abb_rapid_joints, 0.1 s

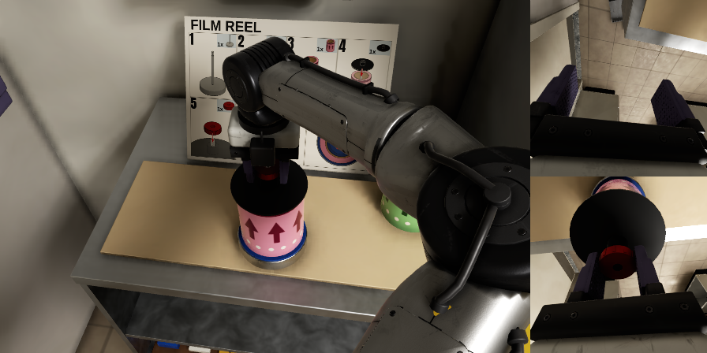R joints 110 37 -114 88 107 -80 -137, 587 -223 1114, 0 0 -100, 6 -100 0, 39. L joints 117 35 -100 91 113 -96 56, 536 172 1257, 0 0 -100, 0 -100 0, 94. Torso joints 381. Base. Camera 148 -312 1607, 64 14 -75, 15 -99 -5
T_ROB_R: MoveAbsJ [110.0,36.7,-113.6,87.8,106.6,-79.6,-137.3], vmax, fine, tool0;
T_ROB_R: g_MoveTo 38.9;
T_ROB_L: MoveAbsJ [117.5,34.8,-99.6,91.3,112.6,-95.9,55.9], vmax, fine, tool0;
T_ROB_L: g_MoveTo 94.0;
Set_torso [380.9];
Set_base [0.0,0.0,0.0];

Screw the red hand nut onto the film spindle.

T_ROB_R: MoveAbsJ [111.7,35.6,-116.6,87.6,108.4,-77.8,-106.7], vmax, fine, tool0;
T_ROB_R: g_MoveTo 29.0;
T_ROB_L: MoveAbsJ [117.4,34.8,-99.6,91.4,112.5,-95.8,55.9], vmax, fine, tool0;
Set_torso [381.9];
Set_base [0.0,-0.2,0.0];
